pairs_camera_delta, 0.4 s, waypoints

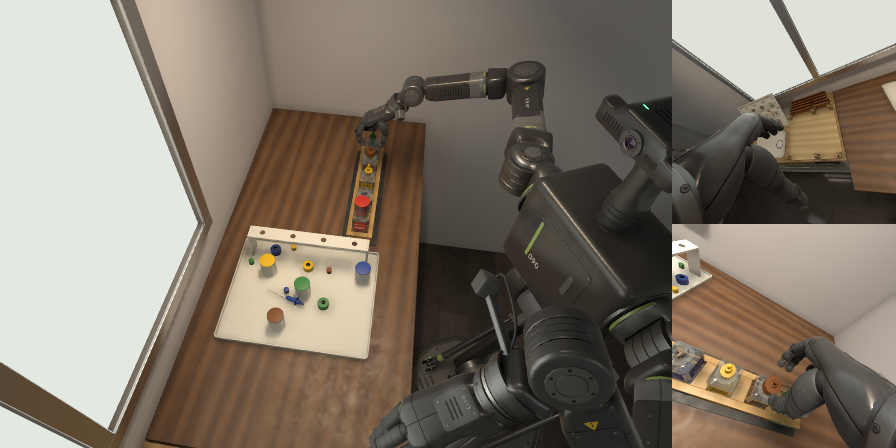R 115 -264 1461, -4 70 71, -96 -21 16, 44, tips 15 17 125, 23 76 126, 6 77 125, -10 40 66, -22 39 60. L 106 253 555, 0 62 79, 96 -22 17, 96, tips 15 12 123, 21 -106 124, 4 -106 125, -13 -107 122, -28 -104 102. Base. Camera 1154, 0 -61 -79

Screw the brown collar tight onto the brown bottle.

R: position x=-1 y=+3 z=+3 rotation rx=+4.4 ry=-16.0 rz=-20.6 grip=-1 index index_x=+0 index_y=+0 index_z=+0 middle middle_x=+0 middle_y=+0 middle_z=+0 ring ring_x=+0 ring_y=+0 ring_z=+1 little little_x=+0 little_y=+0 little_z=+0 | L: position x=+0 y=+0 z=+0 rotation rx=+0.1 ry=+0.1 rz=-0.1 | base forward=+0 left=+0 turn_left=+0.0
